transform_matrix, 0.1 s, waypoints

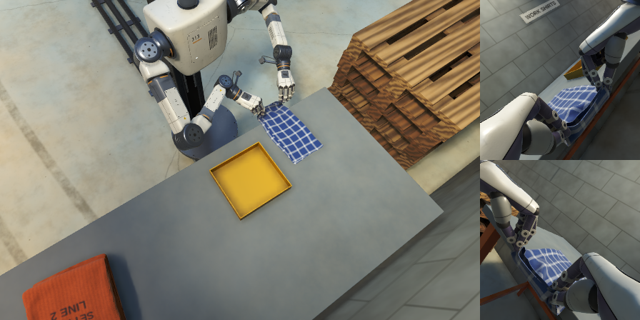R 397 83 824, 47 18 -86, 80 32 51, 0, tips 17 39 126, 26 50 126, 9 51 128, -10 43 56, -22 42 51. L 414 210 823, 40 -32 -86, -67 54 -51, 0, tips 13 -47 123, 22 -47 124, 5 -50 127, -12 -47 122, -27 -49 110. Base. Camera 878 -531 2006, -28 29 -91, 68 73 2
right matrix: -0.367 0.801 0.473 0.397 0.930 0.319 0.182 0.083 -0.005 0.506 -0.862 0.824; gripper: 0.000; thumb: 0.017 0.039 0.126; index: 0.026 0.050 0.126; middle: 0.009 0.051 0.128; ring: -0.010 0.043 0.056; little: -0.022 0.042 0.051
left matrix: -0.622 -0.672 0.402 0.414 -0.783 0.536 -0.315 0.210 -0.004 -0.511 -0.860 0.823; gripper: 0.000; thumb: 0.013 -0.047 0.123; index: 0.022 -0.047 0.124; middle: 0.005 -0.050 0.127; ring: -0.012 -0.047 0.122; little: -0.027 -0.049 0.110
base: 0.000 0.000 0.000

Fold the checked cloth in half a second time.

right matrix: -0.367 0.800 0.474 0.395 0.930 0.319 0.183 0.084 -0.005 0.508 -0.861 0.821; thumb: 0.017 0.067 0.116; index: 0.021 0.040 0.122; middle: 0.004 0.036 0.120; ring: -0.010 0.043 0.055; little: -0.021 0.041 0.052
left matrix: -0.622 -0.674 0.398 0.412 -0.783 0.539 -0.312 0.210 -0.004 -0.506 -0.863 0.820; thumb: 0.017 -0.064 0.116; index: 0.020 -0.037 0.120; middle: 0.004 -0.043 0.123; little: -0.028 -0.049 0.110
base: 0.000 0.000 0.001
